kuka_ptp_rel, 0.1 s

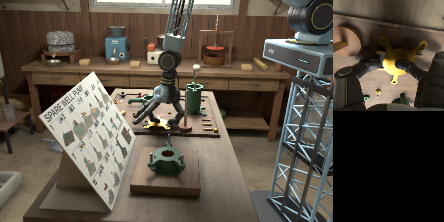R joints 4 53 -4 117 21 7 -17, 626 -77 896, 7 -1 -100, 98 -18 7, 33, tips 0 -30 158, 30 122 159, 0 27 160, -30 125 157. Torso joints 707. Base. Camera 859 985 1392, -21 -90 -37, -98 21 2

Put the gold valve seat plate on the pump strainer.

GRIP(21.9)
SET_thumb({thumb_x 0.0, thumb_y 3.6, thumb_z 0.0})
SET_middle({middle_x 0.0, middle_y -3.6, middle_z 0.0})
